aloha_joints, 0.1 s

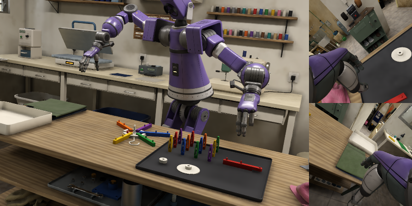R joints 21 115 -35 121 98 -17 3, 371 -389 222, 0 0 -100, 95 30 0, 96, tips 15 -12 123, 21 106 124, 4 106 125, -13 107 122. L joints -4 62 38 74 58 -57 -6, 343 706 164, 2 10 -99, -88 -47 -6, 37, tips 15 -21 125, 23 -73 126, 6 -73 125, -10 -40 66. Torso joints 508. Base. Camera 1321 1366 489, -63 -75 -22, -78 62 9
[-0.062, 1.076, 0.670, 1.287, 1.015, -0.993, -0.100, 0.39, 0.015, -0.021, 0.125, 0.023, -0.073, 0.126, 0.006, -0.073, 0.125, -0.010, -0.040, 0.066, 0.361, 2.015, -0.608, 2.112, 1.710, -0.298, 0.053, 1.00, 0.015, -0.012, 0.123, 0.021, 0.106, 0.124, 0.004, 0.106, 0.125, -0.013, 0.107, 0.122, 0.508, 0.000, 0.000, 0.000]

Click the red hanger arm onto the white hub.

[-0.039, 0.997, 0.802, 1.290, 1.000, -1.118, -0.216, 0.39, 0.015, -0.020, 0.125, 0.024, -0.074, 0.125, 0.006, -0.074, 0.126, -0.010, -0.040, 0.066, 0.371, 2.020, -0.613, 2.115, 1.719, -0.298, 0.048, 1.00, 0.015, -0.012, 0.123, 0.021, 0.106, 0.124, 0.004, 0.106, 0.125, -0.013, 0.107, 0.122, 0.506, 0.000, 0.000, 0.000]
